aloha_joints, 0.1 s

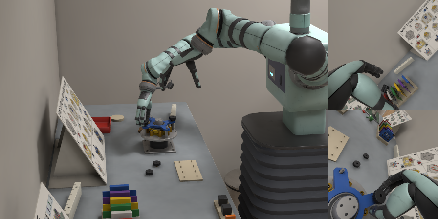R joints 59 67 -69 93 111 -47 -18, 505 -236 117, 0 -2 -100, 51 86 -2, 33, tips 13 16 104, 18 62 105, 4 62 105. L joints 100 88 -70 126 110 -91 91, 437 240 404, 0 0 -100, -100 0 0, 81, tips 13 10 103, 18 -89 104, 3 -90 105. Torso joints 305. Base. Camera 646 1688 859, -11 -94 -34, -99 11 0
[1.742, 1.543, -1.225, 2.201, 1.926, -1.597, 1.590, 1.00, 0.013, 0.010, 0.103, 0.018, -0.089, 0.104, 0.003, -0.090, 0.105, 1.025, 1.167, -1.212, 1.625, 1.934, -0.813, -0.321, 0.41, 0.013, 0.016, 0.104, 0.018, 0.062, 0.105, 0.004, 0.062, 0.105, 0.305, 0.000, 0.000, 0.000]

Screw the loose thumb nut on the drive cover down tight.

[1.741, 1.543, -1.225, 2.201, 1.926, -1.596, 1.589, 1.00, 0.013, 0.010, 0.103, 0.018, -0.089, 0.104, 0.003, -0.090, 0.105, 1.022, 1.042, -1.109, 1.381, 2.338, -1.215, -0.855, 0.41, 0.013, 0.016, 0.104, 0.018, 0.062, 0.105, 0.004, 0.062, 0.105, 0.305, 0.000, 0.000, 0.000]
